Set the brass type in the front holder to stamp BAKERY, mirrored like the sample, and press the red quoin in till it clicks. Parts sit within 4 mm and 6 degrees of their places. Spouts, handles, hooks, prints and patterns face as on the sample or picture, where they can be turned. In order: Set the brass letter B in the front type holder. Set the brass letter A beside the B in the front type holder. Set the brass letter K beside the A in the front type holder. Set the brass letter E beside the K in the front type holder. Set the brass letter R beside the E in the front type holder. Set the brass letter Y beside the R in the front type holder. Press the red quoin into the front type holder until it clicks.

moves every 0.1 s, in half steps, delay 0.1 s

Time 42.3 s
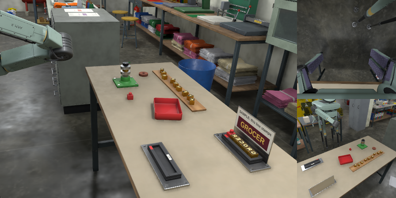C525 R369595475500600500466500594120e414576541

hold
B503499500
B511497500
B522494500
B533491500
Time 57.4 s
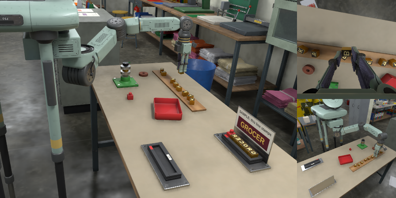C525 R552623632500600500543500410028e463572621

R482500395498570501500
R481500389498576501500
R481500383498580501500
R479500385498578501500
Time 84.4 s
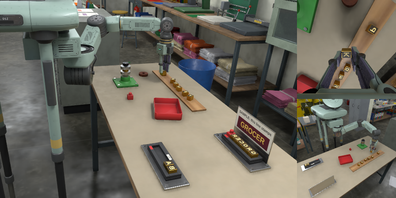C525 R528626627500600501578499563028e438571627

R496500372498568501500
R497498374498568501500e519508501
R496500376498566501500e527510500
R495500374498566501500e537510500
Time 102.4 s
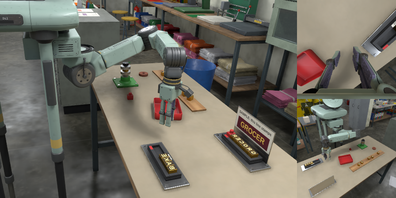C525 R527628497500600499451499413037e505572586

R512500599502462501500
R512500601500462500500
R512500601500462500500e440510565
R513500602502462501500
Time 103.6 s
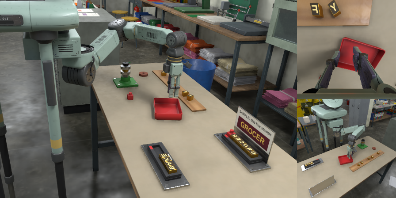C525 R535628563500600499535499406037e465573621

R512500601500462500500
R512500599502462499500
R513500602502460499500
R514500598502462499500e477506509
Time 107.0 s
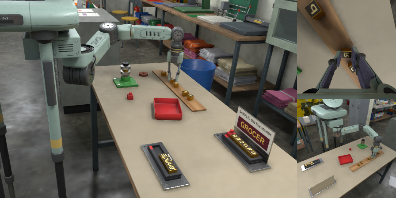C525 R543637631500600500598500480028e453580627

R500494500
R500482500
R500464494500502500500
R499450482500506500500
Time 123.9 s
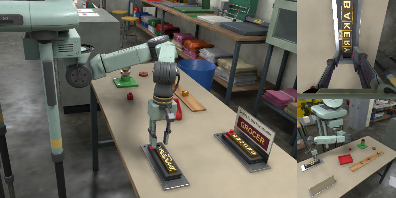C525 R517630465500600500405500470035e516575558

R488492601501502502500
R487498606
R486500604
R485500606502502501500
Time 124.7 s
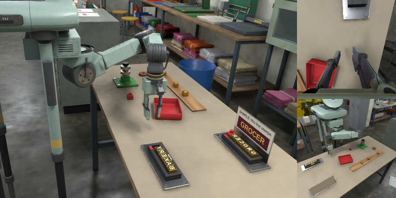C525 R510628510501600499404500472035e496581602

R474500603e410510586
R471500602502502501500e396494580
R467500603e390504573
R467500601501502502500e377500565
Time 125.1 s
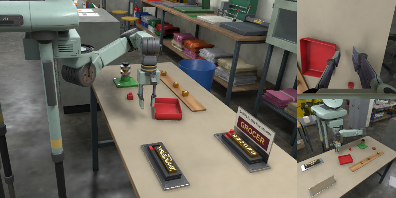C525 R505628529500600499403500474035e481582616

R465502602501502502500e367500557
R462500600e359496545
R459500597502502501500e363502531
R459500597502504501500e359500518
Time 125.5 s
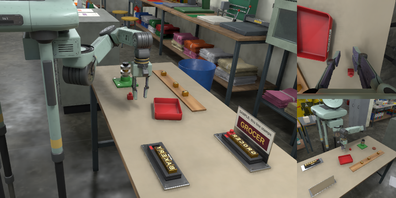C525 R497628551500600499403500475035e452583629

R462504592e362498506
R466506578500502500500e379494493
R473510560e412506492
R483516540e451518495
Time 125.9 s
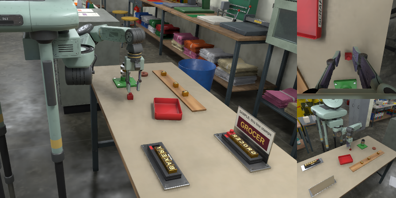C525 R488629572500600499403500477035e418585630

R492518523502502501500
R498514509
R500508500
R499504498
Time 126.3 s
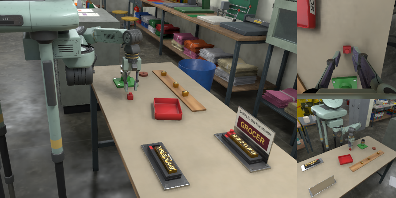C525 R486632577500600500402500478035e415587630

hold
hold
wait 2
R500506500500498500489
R498514501499496498500
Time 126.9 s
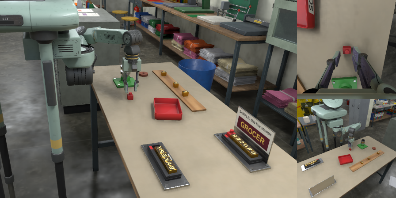C525 R486633576500600500402500478033e415587630

R498520501499496498500
R498520501
R500516500
R500510500
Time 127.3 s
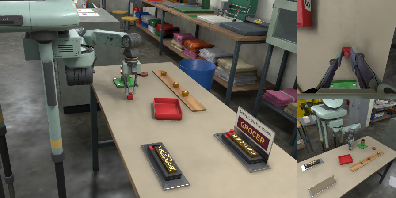C525 R486637577500600500403500476024e414590630

hold
hold
hold
R500500500500500500483
hold
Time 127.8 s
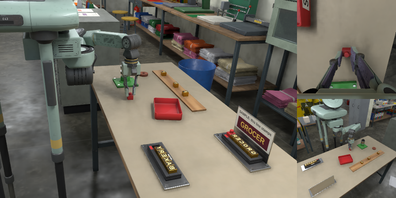C525 R486638577500600500403500476024e414590630

hold
hold
hold
hold
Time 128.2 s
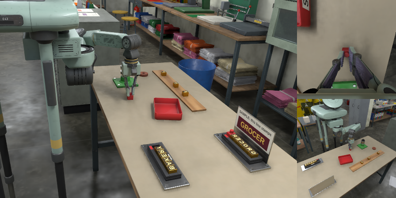C525 R486638577500600500403500476013e414590630

R500494500
R500482500
R503464497
R505446490
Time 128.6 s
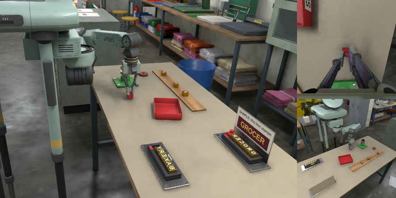C525 R486635576500600500403500476013e414589630

R514446469501498502500
R528456438
R540472414500498500500
R541488405
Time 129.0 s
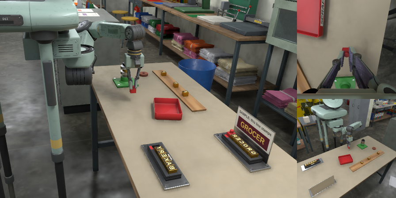C525 R491624564500600501403500475013e429575629

R541498403498498499500
R541500403e623476473
R539500403498498499500e637504469
R538502400e642514459
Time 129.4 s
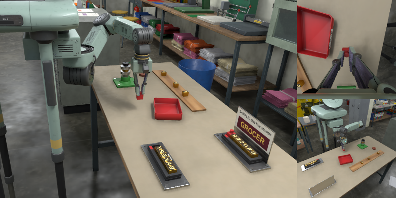C525 R499624546500600500403500474013e449568624

R534502401500498500500e635516449
R530500402e617502437
R528500400498498499500e604500428
R525500399498498499500e598506422
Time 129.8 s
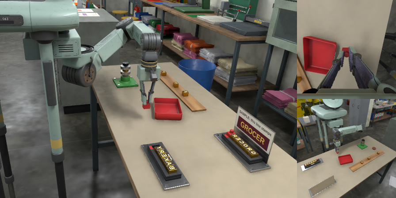C525 R506624524500600501404500473013e478570612

R524502395e592504413
R522500396499498498500e588514408
R518498397e577512407
R516500397498498499500
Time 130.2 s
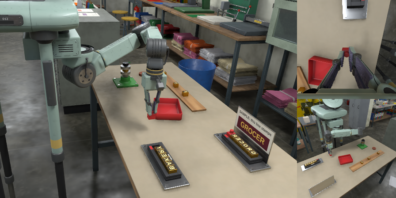C525 R511624498500600500404500471013e503571588

R514500398498498501500
R512500399500498500500
R512502403499498498500e536506407
R511504414e536530415
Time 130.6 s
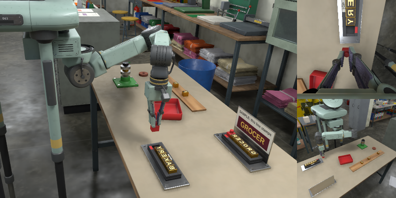C525 R514624476500600501405500470013e512570566

R508508435498498499500e525528436
R506512457
R503514474498498499500
R502512491
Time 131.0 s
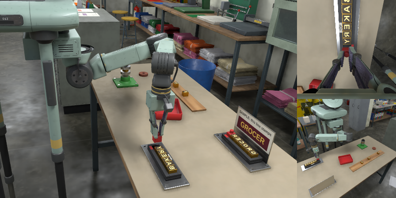C525 R515626466500600500405500469013e516574557

R500508500500498500500
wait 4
R500500500
hold
hold
R500508500500502500500
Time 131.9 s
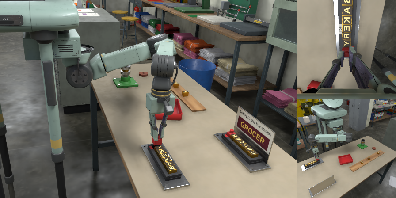C525 R515627466500600500405500468013e516574556

R499518498501504502500
R499518498
R502512499500502500500
R500510500
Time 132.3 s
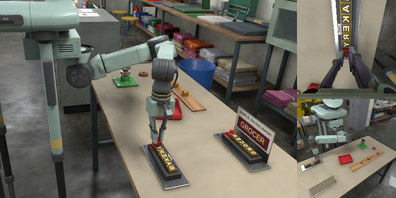C525 R515630465499600500405499469013e517576555

R500510500
R500510500
R501510502
R501508502
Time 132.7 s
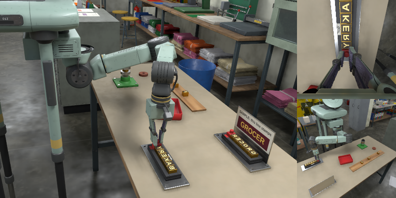C525 R515633465500600500405500470013e517577556

R500508500
hold
R500504500
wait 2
R500512500
R500522500
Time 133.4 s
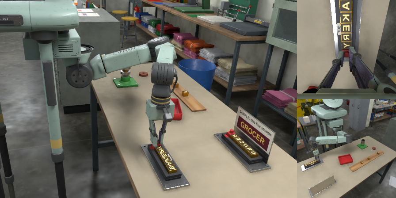C525 R515634466500600500405500470013e517577556

R500530500
R500536500
R500540500
R500542500
hold
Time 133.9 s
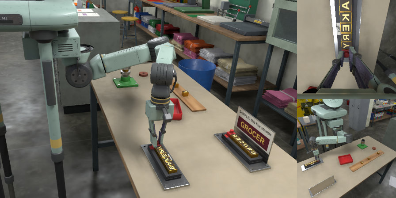C525 R515634466500600500405500470013e517578556

hold
R500530500
R500516500
R500506500
R500498500
R500496500
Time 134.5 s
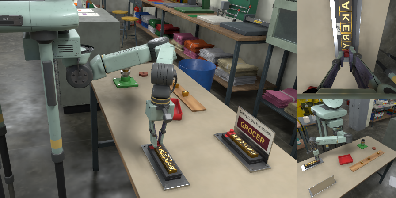C525 R515634466500600500405500470013e517577556

hold
hold
R500496500500500500525
hold
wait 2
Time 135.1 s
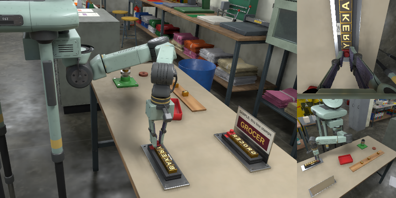C525 R515633466500600500405500470022e517577556

hold
hold
R500494500
R500482500
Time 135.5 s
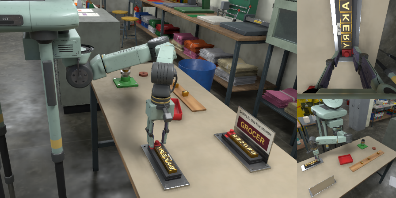C525 R515633466500600500405500470038e517577556

R500464500
R500446500
R501434498
R502430493
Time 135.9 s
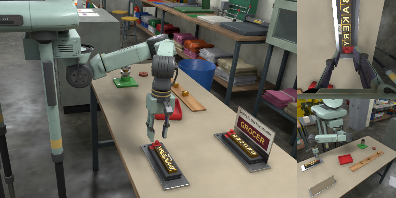C525 R515626466500600500405500470038e516574556

R505436482
R510444470
R514458456
R519476444
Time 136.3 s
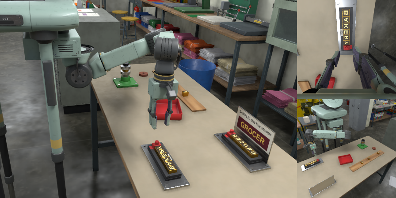C525 R516612462500600500405500470038e514567551

R521492442
R515500452
R511502468
R507502481
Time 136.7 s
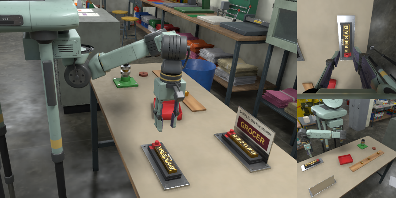C525 R521609450499600500405499470038e514566537

R504500491
hold
R500500500
hold
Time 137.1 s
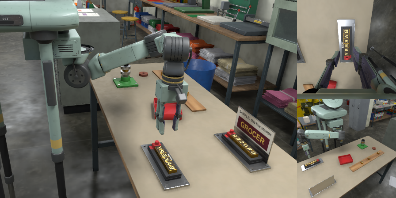C525 R521609448500600500405500470038e514566536

hold
hold
hold
hold
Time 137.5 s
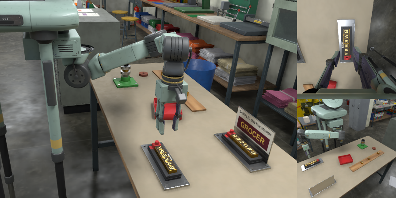C525 R521609448500600500405500470038e514566536

hold
hold
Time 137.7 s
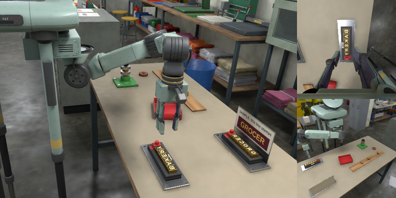C525 R521609448500600500405500470038e514566536

hold
hold
hold
hold
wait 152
done
